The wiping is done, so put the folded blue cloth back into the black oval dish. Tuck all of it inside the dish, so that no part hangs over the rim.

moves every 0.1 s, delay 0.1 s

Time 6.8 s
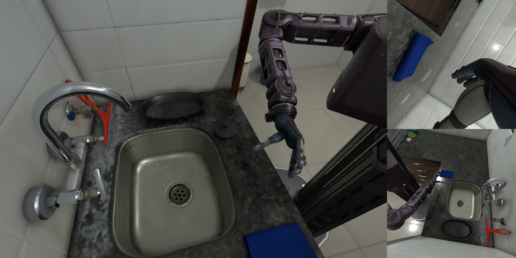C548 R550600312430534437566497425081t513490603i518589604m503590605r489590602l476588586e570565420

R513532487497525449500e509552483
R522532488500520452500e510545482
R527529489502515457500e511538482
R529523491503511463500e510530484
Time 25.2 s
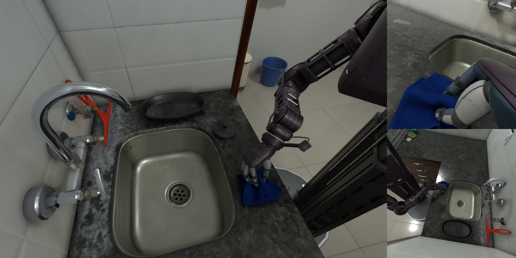C548 R547630314503588452405488472011t514519604i518541605m503545605r489547604l477540592e596606403

R501506500t505543477i496475485m502488494
Rt505544477m502487494r501495498
Rm503486494r501494497
Rt505545476
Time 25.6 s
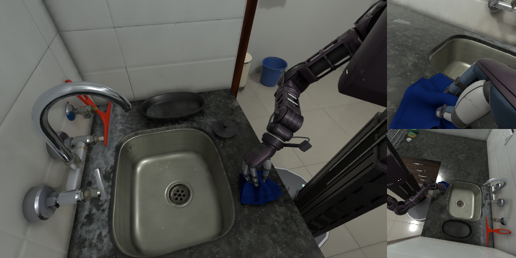C548 R548631314503588452405488472009t514520604i518542605m503544605r489544602l477539592e596606403

Rm501485493r501496498
R500500500500500500500m500485492
R499497502500500499500
R499492504500501498500
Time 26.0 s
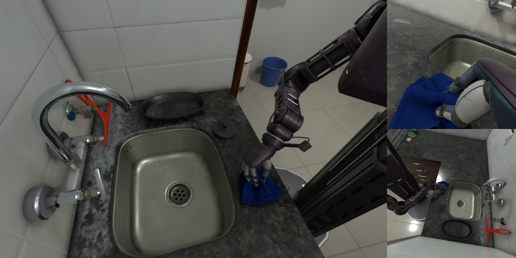C548 R548630314503588452405488472009t515521604i518542605m503543606r490544601l477539592e596606403

R498482508499502501500
R497472510498504506500
R494465517498506511500t504545475
R491460524499507514500m501484491
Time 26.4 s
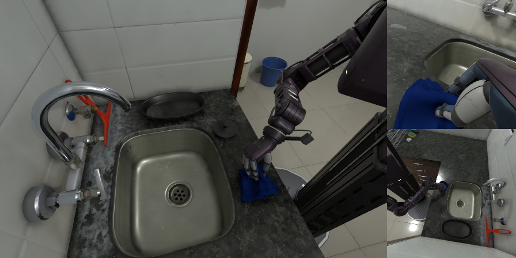C548 R547622318498587451404484476009t515521604i518542605m503543606r490543601l477540592e596605407

R486462533501508516500e497493524
R482469540503509516500e495489530
R480480544505509516500e500491532
R478489547507509515500e505494531
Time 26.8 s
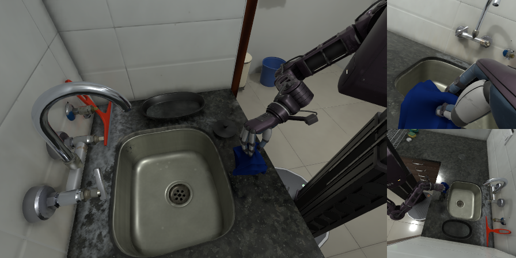C548 R540608332473585455408464486009t514522604i518542606m504544607r490543601l477540592e595602417

R476495547510510514500m501483490e506494527
R474498546512510512500e503492524
R471499544515509510500
R468500543516509508500i495473484
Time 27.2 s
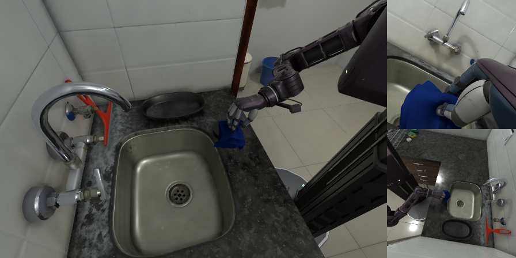C548 R530606352453584472414449491008t514523604i519543606m503545608r490543601l476540592e597598428

R465500540517510506500
R463500538517510503500t505543476e486482506
R460500535517510500500e481477503
R458501534517509498500e479476499
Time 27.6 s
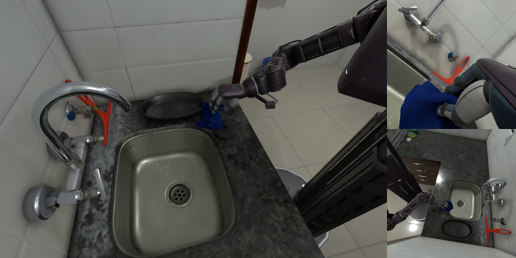C548 R515606370446584498416447490008t514523604i519543606m503545608r490544601l476540592e592591431

R456501534513507498500e482478499
R457501534507504499500e487482502
R459503533e491485503
R462505531
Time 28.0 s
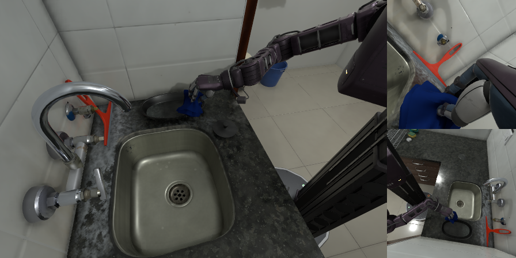C548 R498607384449585516414451489008t514523604i519543606m503545608r490544601l476540592e585583431

R468507526
R473509522
R479509516
R485508512
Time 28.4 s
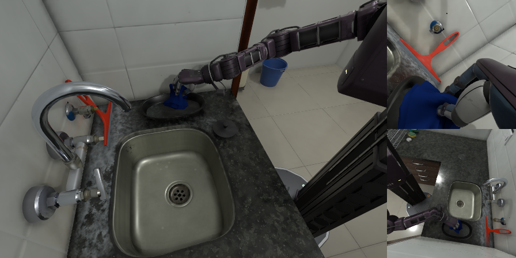C548 R486609394450585516414451489008t514523604i519543606m503545608r490544601l476540592e583581430

R492505506
hold
R500500499
hold
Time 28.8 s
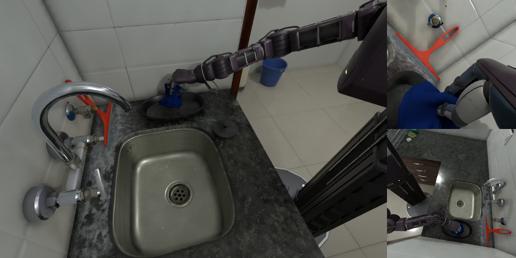C548 R482612398449585515414451489008t514523604i519543606m503545608r490544601l476540592e582580429

hold
hold
hold
R501499498
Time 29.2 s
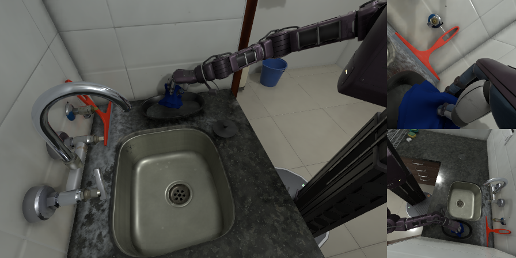C548 R482612398449585515414451489008t514523604i519543606m503545608r490544601l476540592e582580429

hold
hold
hold
R501506499
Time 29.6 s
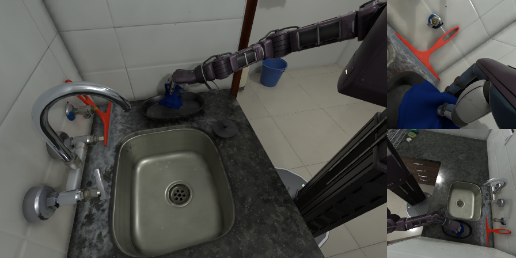C548 R482612398449585515414451489008t514523604i519543606m503545608r490544601l476540592e582580428

R500514499
R498522498e499504492
R495524498501499501500e496501490
R492524497e495502484
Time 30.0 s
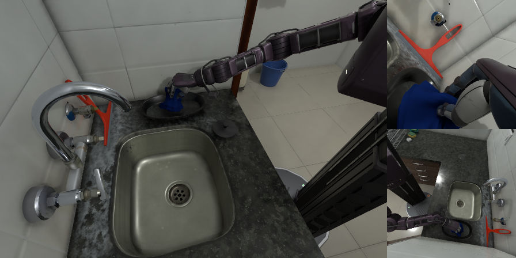C548 R481618397449585515414451489008t514523604i519543606m503545608r490544601l476540592e582582426

R490521497500500501500e495505480
R490518497
R491514497
R492509497
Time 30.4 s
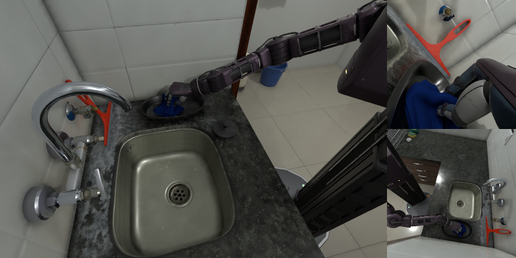C548 R477627397449584515414450488008t514523604i519543606m503545608r490544601l476540592e579583417

R494506498
R497503499
R499502499
hold
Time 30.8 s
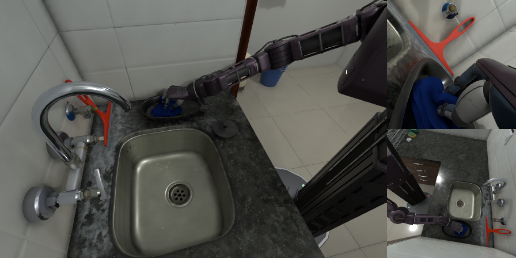C548 R475628396449584515414450488008t514523604i519543606m503545608r490544601l476540592e578583414

hold
hold
Rt505543477
R501500500t504538482i496479489m501488493r500501500l499504501
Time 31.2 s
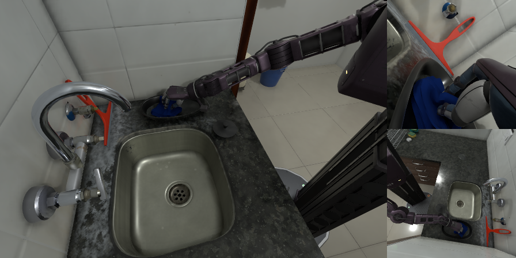C548 R475629396449584515414450488008t514523604i519543606m503545608r490544601l476540592e578583413

R503500500t501515497i499502500m500508499r499516503l496518503
R505499501t499484501i499529501m500526499r499527502l498534500
R506499502t499474500i499532499m503531498r500528501l502533497
R507498501t499469499i498529497m502524497r501519499l504523495
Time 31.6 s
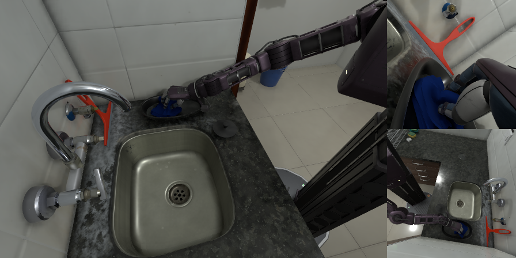C548 R476628396448584515414450488027t513521605i518559608m501561607r489563604l473564594e579584416

R507499501t500473497i499516497m502514498r501512498
R507500501t501477496i500506499m501505499l501505498
R506502501t502480496i501501500r500504499
R506502502t504484496
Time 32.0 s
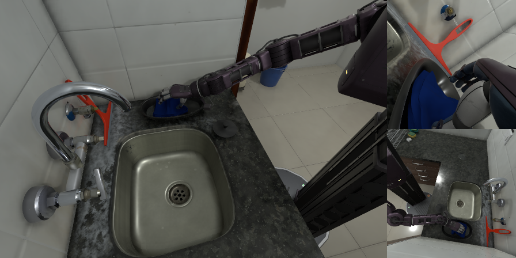C548 R478627397448584516414450488069t510499604i517581605m503580605r490579602l476580590e581584420

R507502502i500499500
R507502502500500500500t505489497
R507502501t505491498
R505502501t505493498
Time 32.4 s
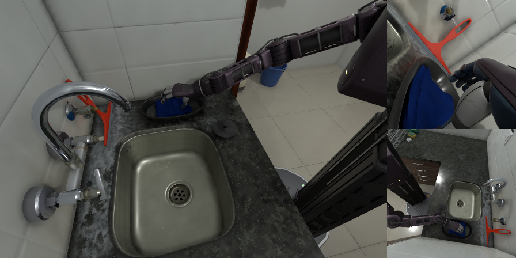C548 R481626397449584515414450488074t511493603i518580605m503580605r490580602l477581589e582585423

R503502501t505495499
Rt504496499
Rt504497499
Rt504498499
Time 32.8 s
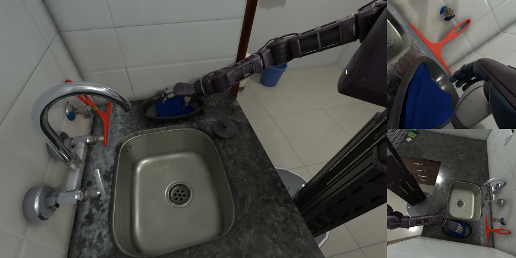C548 R482626398449584516414450488074t513493603i518580605m503580605r490580602l477581589e583585424

R500498499500500500500t504492498i500507500m500507500r500507500l500506497
R500493498t504491498m500510500r500510500l500507496
R501486495500501501500t503493499i500507499m500508500
R502476489500503503500t501498500e497493503
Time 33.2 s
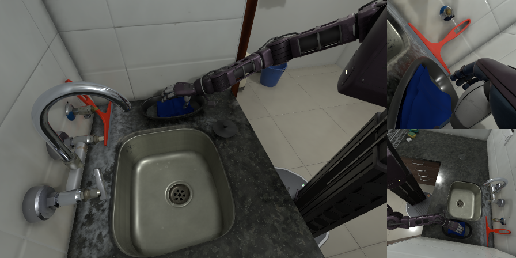C548 R482624397449585516414450488081t516487602i518587605m503588605r490588602l477586587e583584424

R503468482500505504500t498502501e492487500
R503464473500508505500t496503502e490488492
R504465467500509505500e489493483
R503470466500508505500
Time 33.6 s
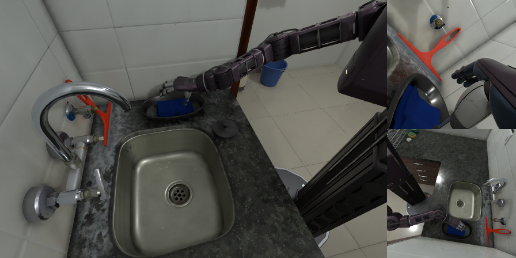C548 R482612389446582520416445495081t514488603i518589604m503589605r490590602l477585587e579581422

R503475470501507505500
R503482476501506504500
R503488483501504503500
R501494490
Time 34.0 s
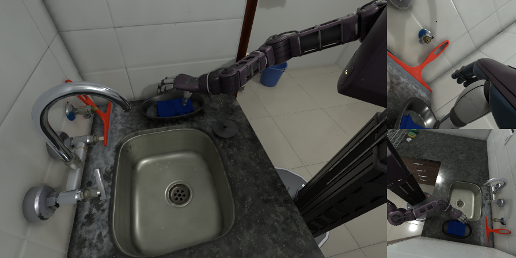C548 R483603380443578525419441502081t513489603i518589604m503589605r490590602l477585587e577580415

hold
hold
R501500500
hold
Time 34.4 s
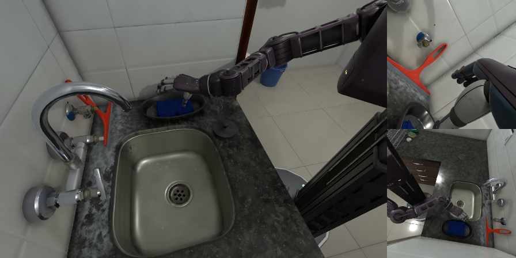C548 R483602377443577526420440503081t513489603i518589604m503589605r490590602l477585587e576580413

hold
hold
hold
hold
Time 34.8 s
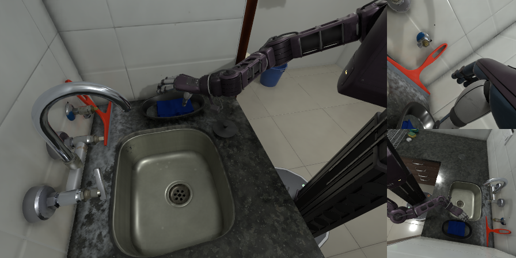C548 R483602377443577526420440503081t513489603i518589604m503589605r490590602l477585587e576580413

hold
hold
hold
hold
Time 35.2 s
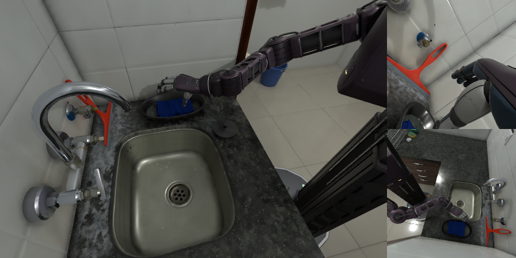C548 R483602377443577526420440503081t513489603i518589604m503589605r490590602l477585587e576580413

hold
hold
hold
hold
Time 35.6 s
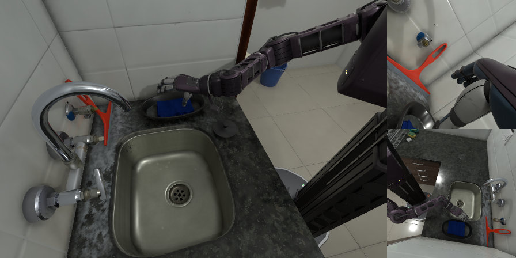C548 R483602377443577526420440503081t513489603i518589604m503589605r490590602l477585587e576580413

done
